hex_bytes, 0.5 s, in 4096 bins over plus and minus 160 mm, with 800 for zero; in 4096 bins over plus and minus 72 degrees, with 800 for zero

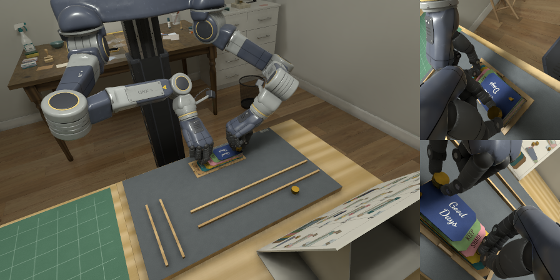R -58 526 578, -9 100 -5, 56 1 -83, 0, tips 14 41 124, 23 48 124, 6 49 125, -10 43 58, -21 41 52. L 58 507 609, 0 100 -1, 99 0 13, 6, tips 16 -31 124, 15 -61 126, 6 -44 63, -10 -43 56, -22 -42 51. Base. Camera 571, -4 61 79, 100 6 0

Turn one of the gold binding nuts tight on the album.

800800800800800800FFF8008008008008008008008008008008008008008008007FD7F77FF80180B88AFFF800800800800800800800800800800800800800800800800800800
